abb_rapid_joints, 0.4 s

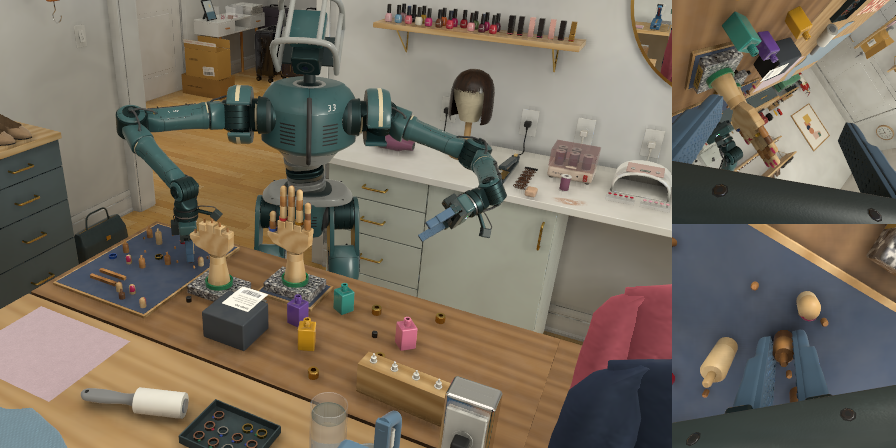R joints 97 73 -120 116 -99 67 -57, 370 -338 31, 0 0 -100, 98 21 0, 16. L joints 53 66 -50 80 138 -62 -123, 545 304 212, 37 -85 -38, 72 0 70, 100. Torso joints 439. Base. Camera 2016 -13 960, -89 5 -45, 4 100 3
T_ROB_R: MoveAbsJ [96.6,72.5,-120.4,116.0,-99.2,67.3,-57.1], vmax, fine, tool0;
T_ROB_R: g_MoveTo 16.2;
T_ROB_L: MoveAbsJ [53.4,66.1,-50.4,79.8,138.3,-62.1,-123.0], vmax, fine, tool0;
T_ROB_L: g_MoveTo 99.8;
Set_torso [438.8];
Set_base [0.0,0.0,0.0];

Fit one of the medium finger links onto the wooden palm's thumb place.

T_ROB_R: MoveAbsJ [98.6,73.4,-118.7,116.9,-97.3,70.4,-55.9], vmax, fine, tool0;
T_ROB_R: g_MoveTo 0.0;
